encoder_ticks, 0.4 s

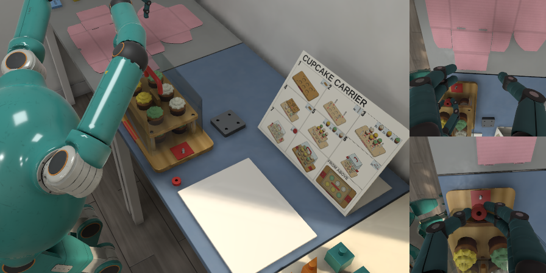R joints 149 4 -96 54 128 -83 76, 419 229 123, -1 1 -100, 100 0 -1, 20, tips 0 -18 145, 12 18 146, -12 19 146. L joints 130 89 -84 83 -73 104 24, 525 399 201, 0 0 -100, 100 0 0, 74, tips 0 46 145, 12 -45 146, -12 -45 146. Torso joints 380. Base. Camera 27 -941 1044, 35 59 -73, 86 -52 -1
3740,2089,961,2660,3508,1102,2912,20,0,-18,145,12,18,146,-12,19,146,3526,3056,1095,2989,1221,3234,2325,74,0,46,145,12,-45,146,-12,-45,146,380,0,0,2048

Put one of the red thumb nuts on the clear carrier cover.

3701,2079,913,2710,3494,1186,2932,5,0,-7,141,12,9,143,-12,10,144,3527,3056,1096,2989,1221,3235,2325,75,0,46,145,12,-46,146,-12,-45,146,379,0,0,2048
